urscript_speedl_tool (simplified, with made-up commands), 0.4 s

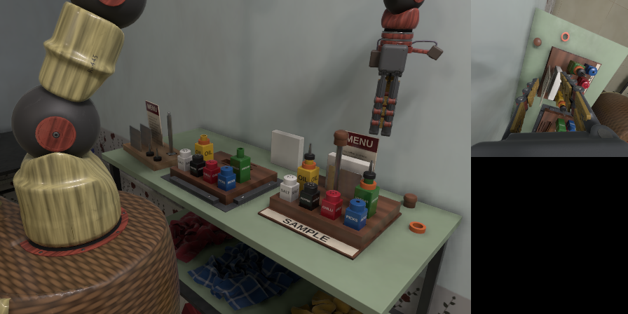R 345 238 818, -1 100 0, -40 0 -92, 50. Base. Camera 460, 0 37 93, 100 -1 0

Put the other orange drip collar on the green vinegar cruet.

speedl(in_tool([0.176, 0.097, 0.118, 0.00, 0.00, 0.00]), a=5)
rq_move(158)
set_base([0.000, 0.000, 0.000])
